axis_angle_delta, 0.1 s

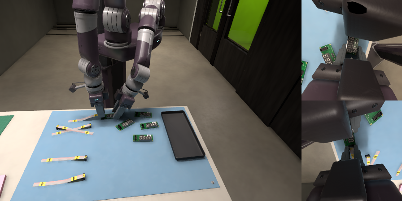R 136 -429 31, 7 5 -100, 64 -77 0, 16. L 183 -385 17, -35 -31 -88, -66 75 0, 35. Camera 580 -870 556, -34 73 -59, 88 47 7

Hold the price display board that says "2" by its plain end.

right position: 0.1 0.0 -0.3; rotation: 0.29 0.96 -0.05 0.3; gripper: 0.0
left position: 0.0 -0.1 -0.1; rotation: 0.65 0.76 0.00 1.3; gripper: 2.5
